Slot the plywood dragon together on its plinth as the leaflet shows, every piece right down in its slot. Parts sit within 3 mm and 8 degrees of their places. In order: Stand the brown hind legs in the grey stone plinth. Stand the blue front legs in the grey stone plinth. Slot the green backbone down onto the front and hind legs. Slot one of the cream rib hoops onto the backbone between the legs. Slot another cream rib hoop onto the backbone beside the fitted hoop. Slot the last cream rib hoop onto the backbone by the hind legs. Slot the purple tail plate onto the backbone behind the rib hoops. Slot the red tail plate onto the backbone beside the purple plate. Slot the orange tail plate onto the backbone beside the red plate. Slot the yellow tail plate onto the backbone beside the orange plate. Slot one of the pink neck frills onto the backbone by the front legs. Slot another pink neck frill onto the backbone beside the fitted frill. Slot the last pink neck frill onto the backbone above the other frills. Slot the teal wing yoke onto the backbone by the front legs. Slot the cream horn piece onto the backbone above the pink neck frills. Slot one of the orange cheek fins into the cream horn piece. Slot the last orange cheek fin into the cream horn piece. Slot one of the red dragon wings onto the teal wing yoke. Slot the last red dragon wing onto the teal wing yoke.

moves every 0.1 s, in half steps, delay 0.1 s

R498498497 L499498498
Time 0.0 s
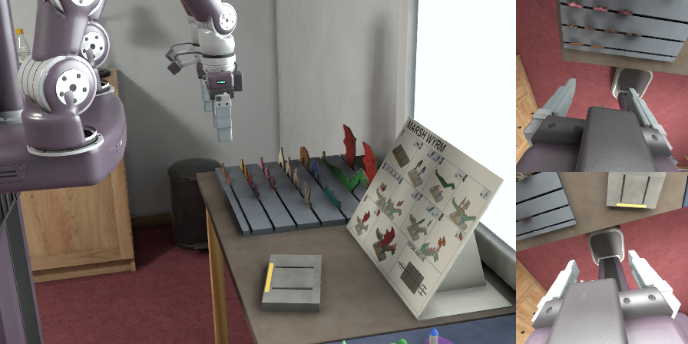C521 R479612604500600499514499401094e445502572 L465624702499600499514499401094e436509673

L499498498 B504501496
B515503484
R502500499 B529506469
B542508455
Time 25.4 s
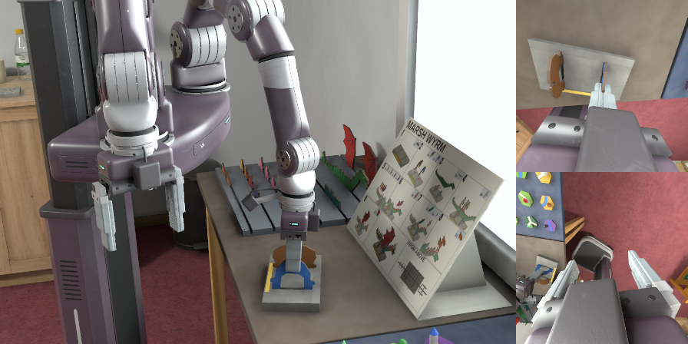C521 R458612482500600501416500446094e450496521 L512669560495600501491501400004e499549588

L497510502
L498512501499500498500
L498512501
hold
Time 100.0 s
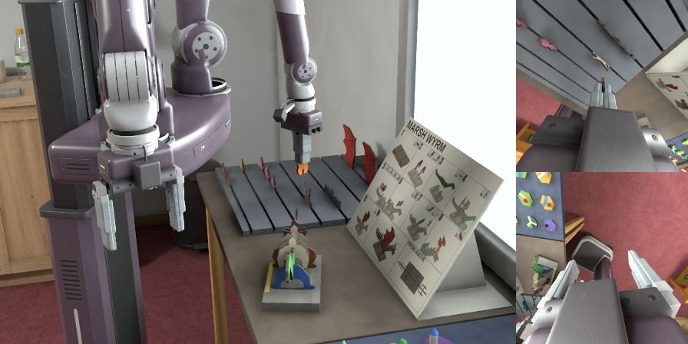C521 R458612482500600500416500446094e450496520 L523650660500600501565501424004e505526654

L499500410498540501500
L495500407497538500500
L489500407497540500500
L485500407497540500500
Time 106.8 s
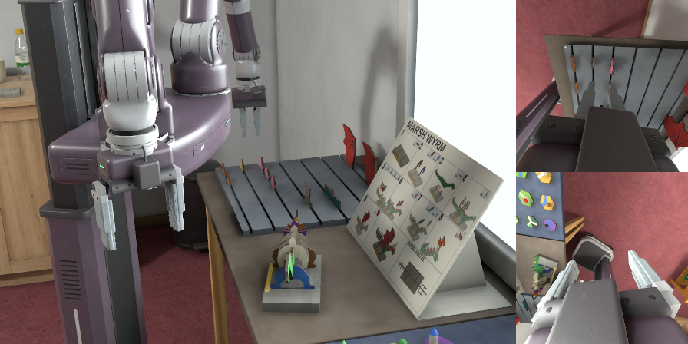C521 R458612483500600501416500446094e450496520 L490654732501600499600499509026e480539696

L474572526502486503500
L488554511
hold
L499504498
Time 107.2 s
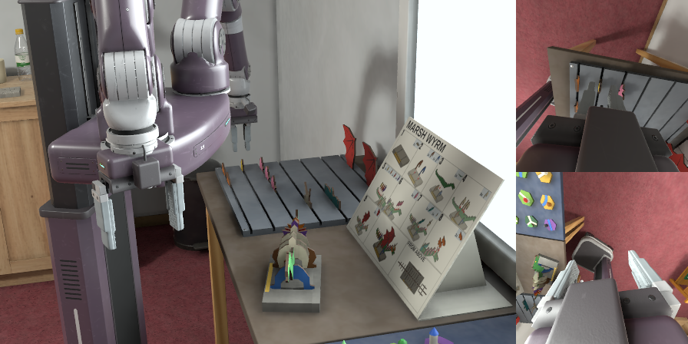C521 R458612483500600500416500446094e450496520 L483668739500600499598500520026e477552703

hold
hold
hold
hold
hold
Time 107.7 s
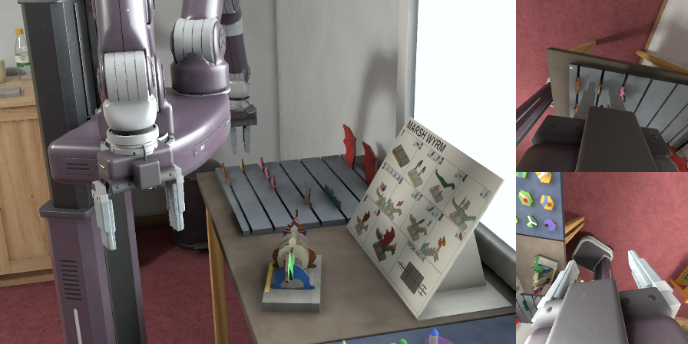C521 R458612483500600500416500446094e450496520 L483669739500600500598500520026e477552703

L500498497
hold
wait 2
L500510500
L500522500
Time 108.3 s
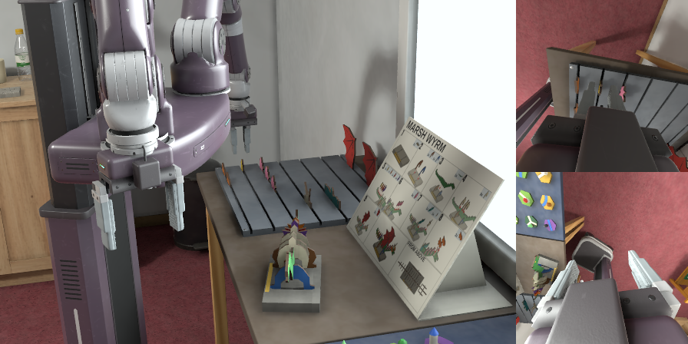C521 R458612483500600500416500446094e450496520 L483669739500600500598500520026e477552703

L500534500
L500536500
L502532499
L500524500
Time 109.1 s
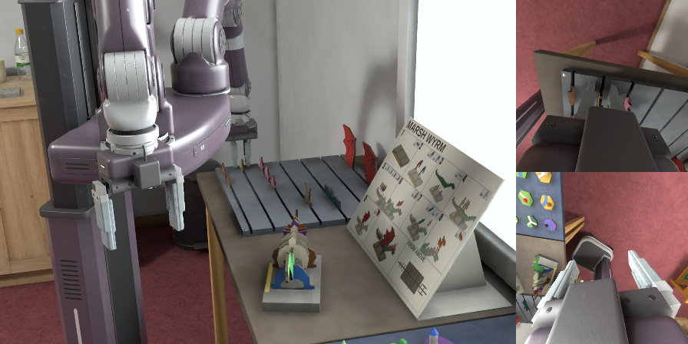C521 R458612483500600500416500446094e450496520 L483679739500600500598501520026e478561705

hold
L500498500500500500474
hold
hold
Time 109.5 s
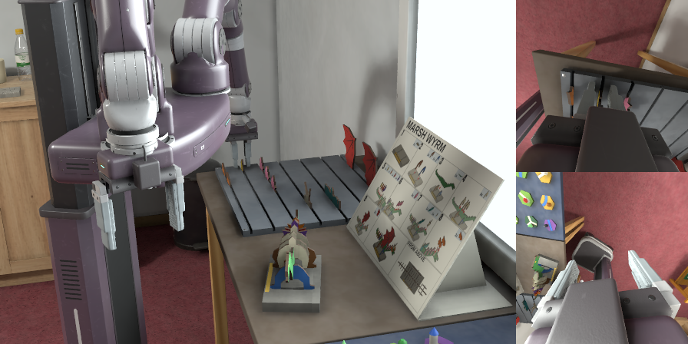C521 R458612483500600500416500446094e450496520 L483679739500600500598500520025e478561705

L500500497
L500496497
L500476497
L502454499
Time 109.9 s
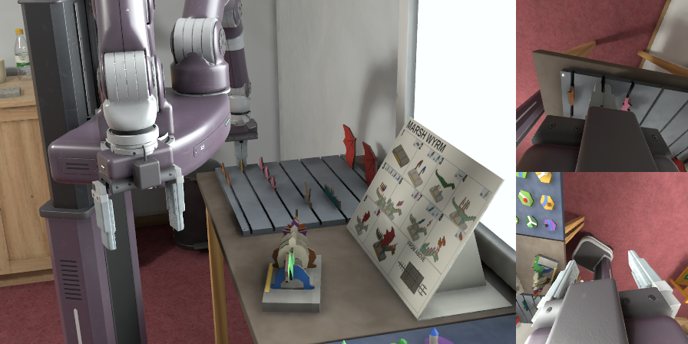C521 R458612483500600500416500446094e450496520 L483679739500600500598501520004e478561705

L506426491500504500500
L515410479499508498500
L531408461499518498500
L547422442498528501500
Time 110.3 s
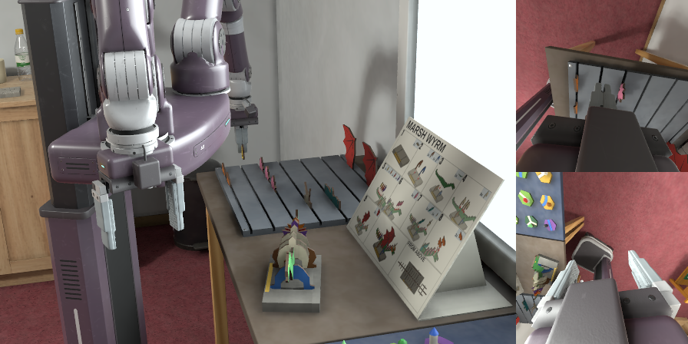C521 R458612483500600500416500446094e450496520 L484665737500600501598500518004e478548701

L559444425498534501500
L563468417497538500500
L564486414497540500500e535476450
L561496414499540498500e536484451
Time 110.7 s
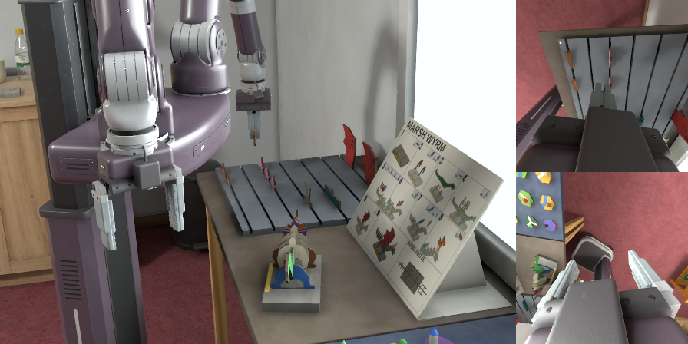C521 R458612482500600500416500446094e451496520 L496653723500600501600500494004e484535691

L559500411499540498500e538486453
L556500410499542498500e536488454
L553500410497542500500e535492453
L549500408497540500500
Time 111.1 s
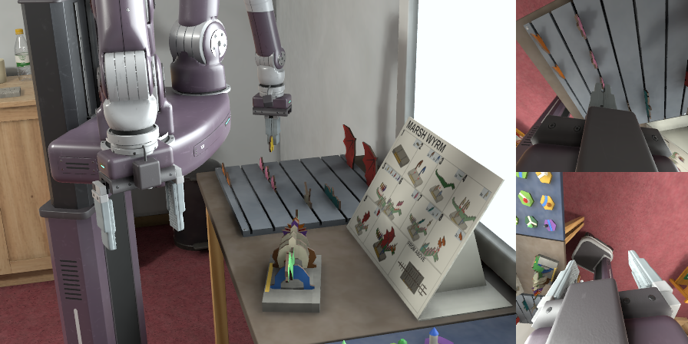C521 R458612483500600500416500446094e451496520 L508653705500600501594501466004e492532680

L542500408497540500500
L536500407499540498500
L533500402499542498500
L528500403497542500500
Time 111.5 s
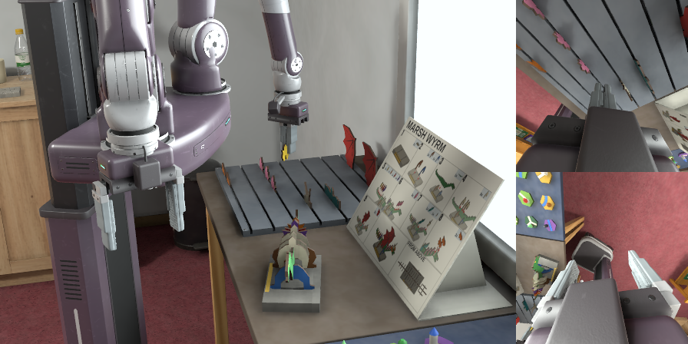C521 R458612482500600500416500446094e451496520 L517653686500600501580501440004e499530669

L523502402497540500500
L519502400497540500500
L514500396497540500500
L509498397497540500500
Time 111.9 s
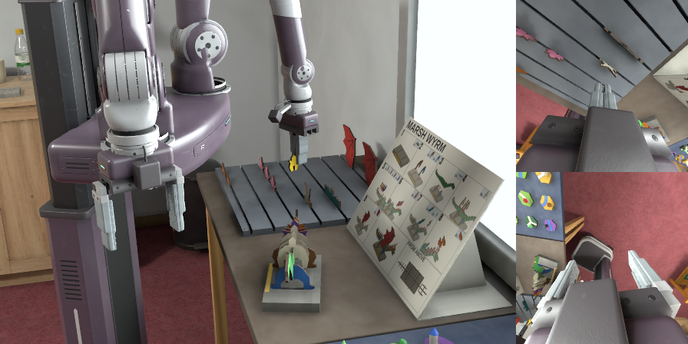C521 R458612482500600500416500446094e451496520 L522653666500600501559501419004e504528657

L505500395497542500500
L503500394497542500500
L499500392497540500500e497502431
L494500393497540500500e492504431
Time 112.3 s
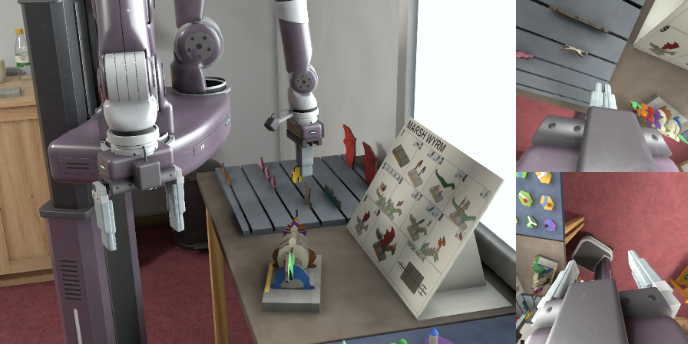C521 R458612482500600500416500446094e451496520 L524653644500600501532501405004e506528643

L491502393498540501500e491504430
Re498498501 L490506394498540501500e492510431
L491512405497534502500e495514439
L492518427496526501500
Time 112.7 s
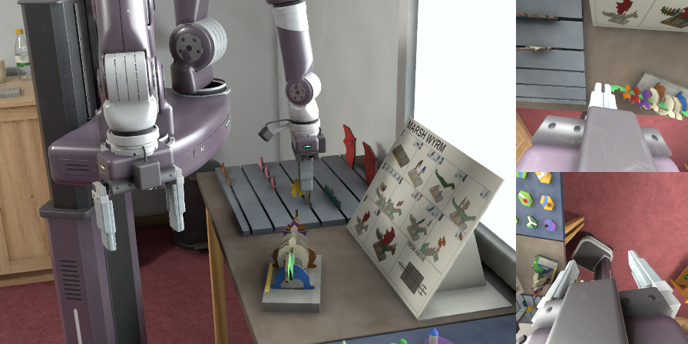C521 R458612482500600500416500446094e450496520 L523653622500600502504502400004e504529628

L495528459497516500500
L497534485
L498524497498502501500
hold
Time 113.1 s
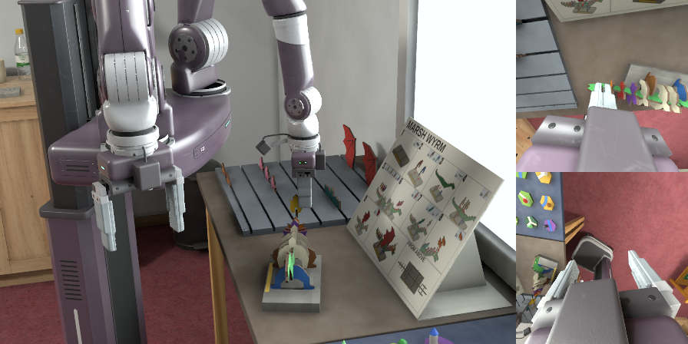C521 R458612482500600501416500446094e450496520 L522659612500600501491501400004e506534621

L501500502
hold
hold
L498506501500500497500
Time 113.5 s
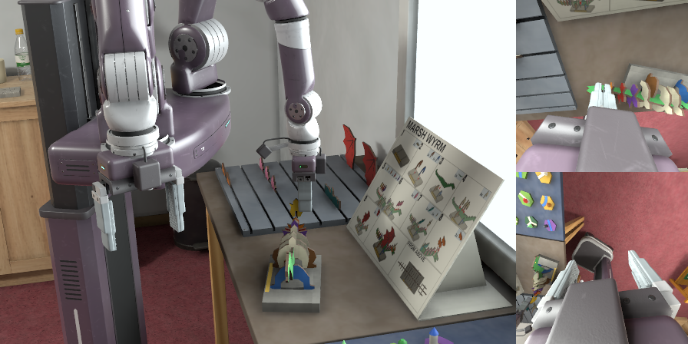C521 R458612482500600501416500446094e450496520 L522660612500600500491500400004e507535620

L500512500
L501514502
L501512502
L500514503
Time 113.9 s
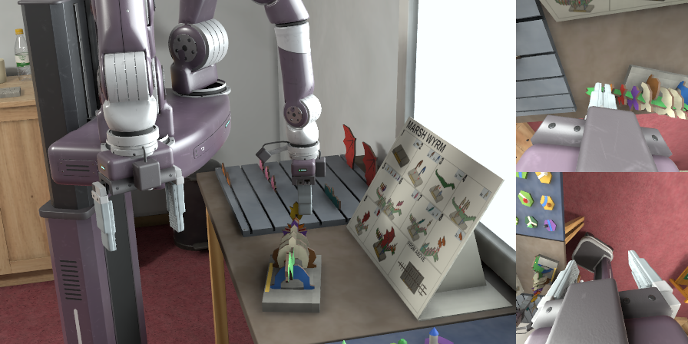C521 R458612482500600501416500446094e450496520 L522662612501600500491500400004e507537620

L498516501
L498516501
L500516503
L501514502
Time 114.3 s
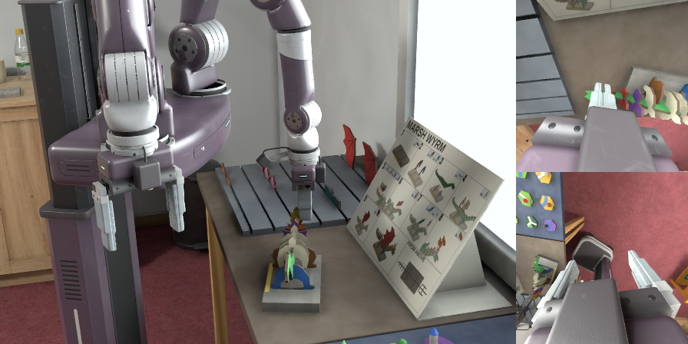C521 R458612482500600501416500446094e450496520 L522666612501600500491500400004e508540619

L500510500
L498508501
L498506501
hold
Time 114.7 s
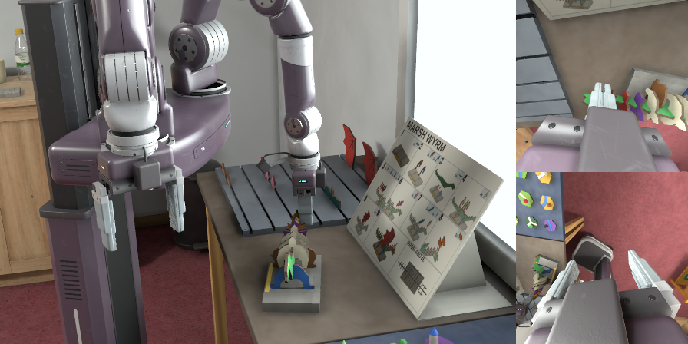C521 R458612482500600501416500446094e450496520 L522668612501600500491500400004e509542618

hold
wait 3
L498500504
hold
hold
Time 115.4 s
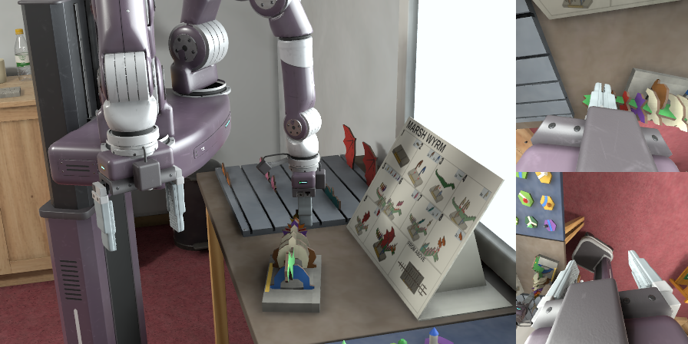C521 R458612482500600501416500446094e450496520 L522669612501600500491500400004e509543618

hold
L500498503500500500510
L500498503500500500509
hold
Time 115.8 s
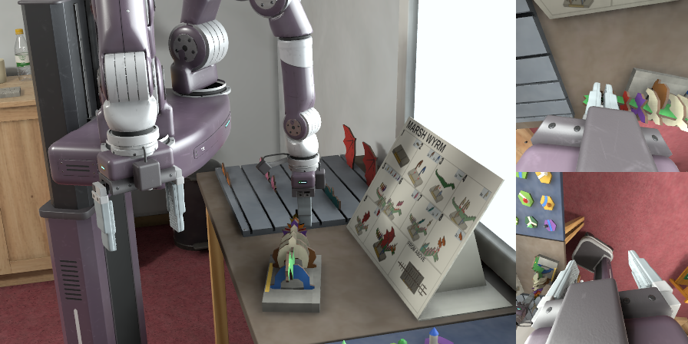C521 R458612482500600501416500446094e450496520 L521669612501600500491500400014e509543619

hold
L500486500
L500460500
L498440504500498500500
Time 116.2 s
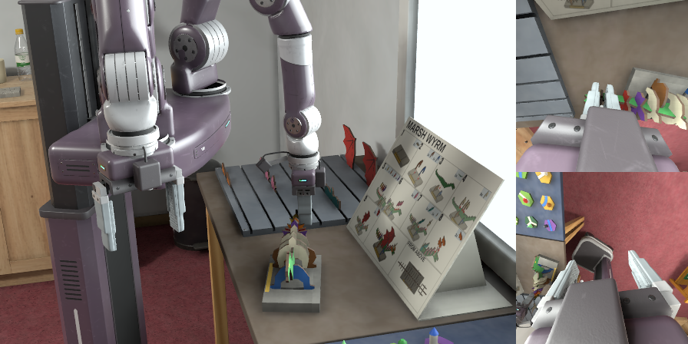C521 R458612482500600501416500446094e450496520 L522667612501600500491500400013e509542619

L499434506
L500442520500490500500
L505460541500478500500
L508476559500468500500
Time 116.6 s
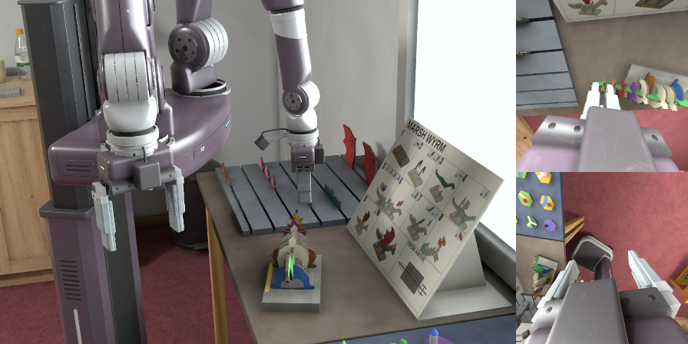C521 R458612482500600501416500446094e450496520 L522654615501600500496500400013e504530622

L508486569500462503500
L507492571500460503500
L507496571501460502500
L506498573500460500513
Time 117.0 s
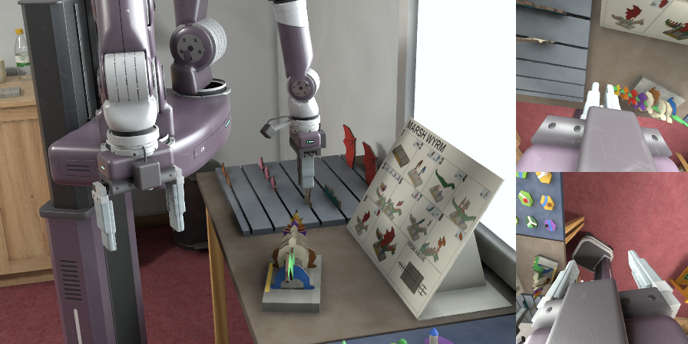C521 R458612482500600501416500446094e450496520 L523651628500600499523499403013e505527632

L503498572500460500500
L502498570503462500500
Re500498500 L502500570503462500500e496502542
L499500570502460499500
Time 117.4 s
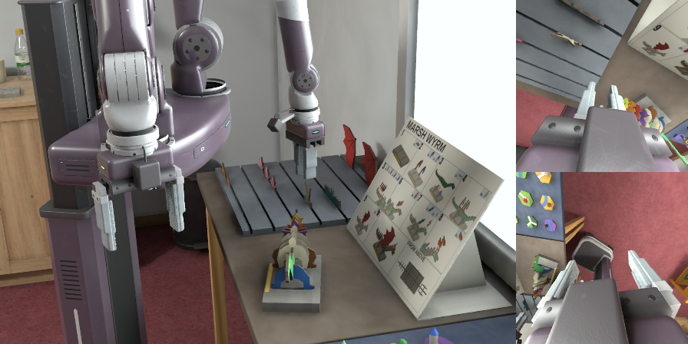C521 R458612482500600501416500446094e450496520 L524651643500600500549500413026e505526641

L496500570502460499500
L492500570501460502500
L490500569501462502500
L488500568502460499500
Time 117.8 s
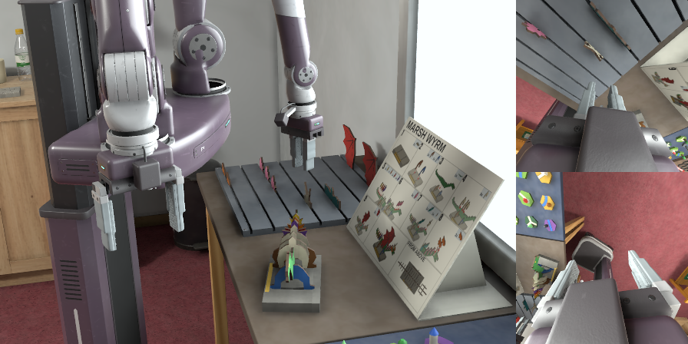C521 R458612482500600501416500446094e450496520 L523651657500600499572500431026e504527651

L484500566502460499500
L479500567503460500500
L479500567501462502500
L479500567501462502500
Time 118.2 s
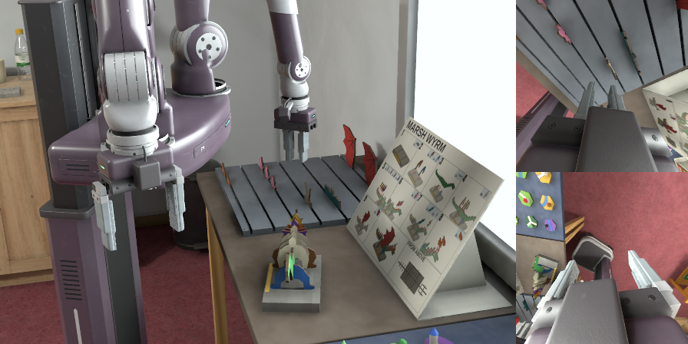C521 R458612482500600501416500446094e450496520 L519651670500600500589500454026e502527659

L475500565501460502500
L472502564502460499500
L471504566502460499500
L470508564501460502500
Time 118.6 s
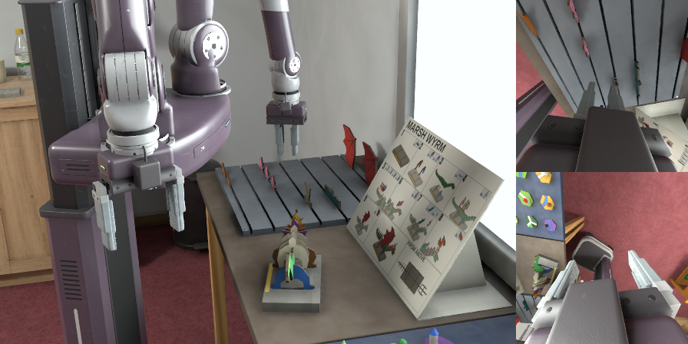C521 R458612482500600501416500446094e450496520 L514651683501600499598499481026e498528668

L467514563501460502500
L467530563503462500500
L469548559503464500500
L475560548501470502500
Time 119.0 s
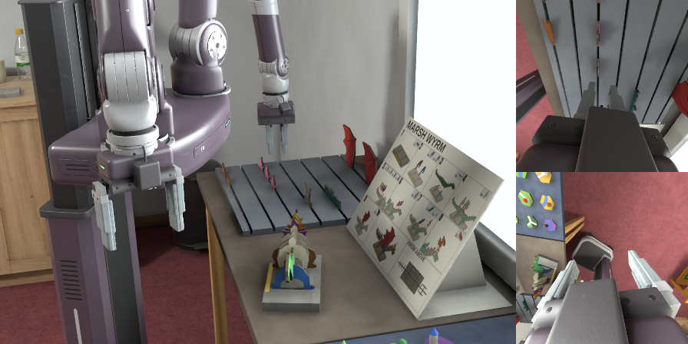C521 R458612482500600501416500446094e450496520 L508656696500600500600500509026e494532677

Re500498500 L484564529501482502500e499560533
L492550513502492499500
L496524505502496499500
hold
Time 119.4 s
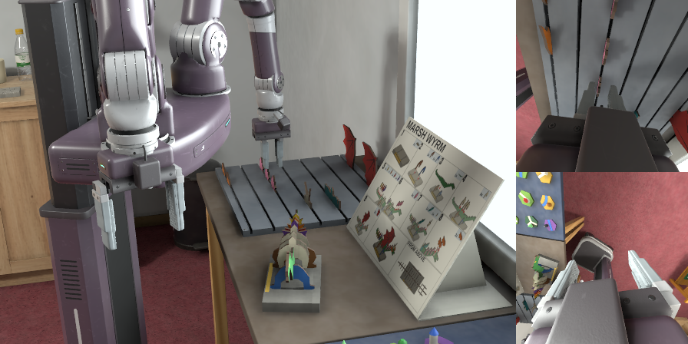C521 R458612483500600500416500446094e450496520 L505668702500600499598500520026e494543685

hold
hold
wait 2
L500500497
hold
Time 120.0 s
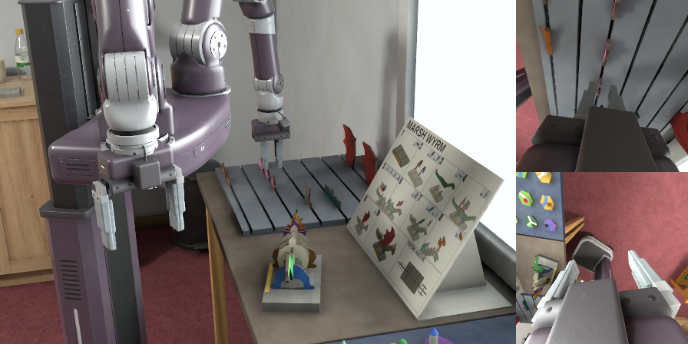C521 R458612483500600500416500446094e450496520 L505668702500600500598500521026e494543685

hold
hold
L499508498
L496520498
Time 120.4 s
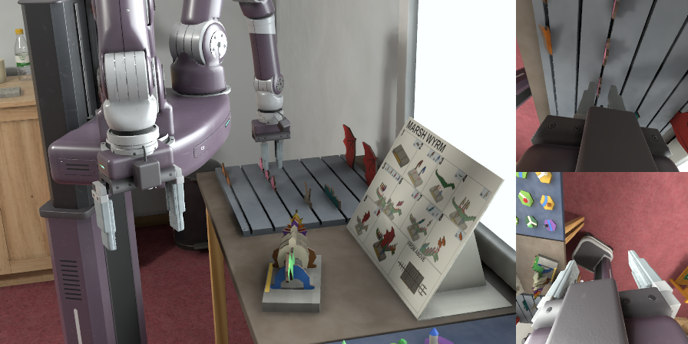C521 R458612482500600500416500446094e450496520 L505668702500600500598500521026e494544685

L497534500
L498542501
L500538500
L500528500
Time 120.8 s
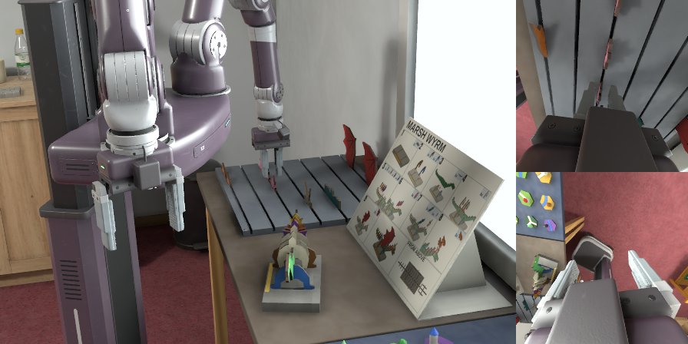C521 R458612482500600501416500446094e450496520 L505675702500600500598500521026e495550687

L499516498
L500508500
hold
L500500500
